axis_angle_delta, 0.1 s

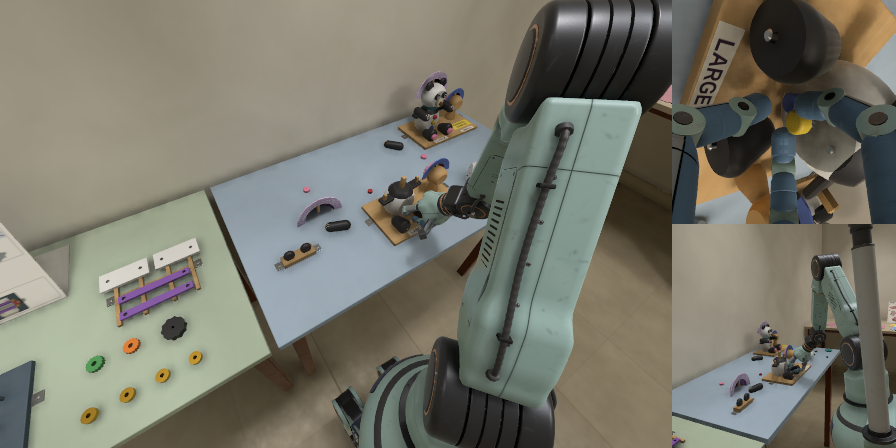R 367 -302 56, 59 -2 -81, 81 1 59, 20, tips 0 -18 145, 16 8 146, -15 8 146. Base. Head -31 52. Camera 37 172 675, 53 -32 -79, -51 -86 0

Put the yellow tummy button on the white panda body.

position: 0.4 -0.3 0.0; rotation: 0.00 0.00 1.00 2.0; gripper: 1.8; thumb: 0.0 0.0 0.0; index: -0.1 0.0 0.0; middle: 0.1 0.0 -0.1
base: 0.0 0.0 0.0
head: 0.1 0.0
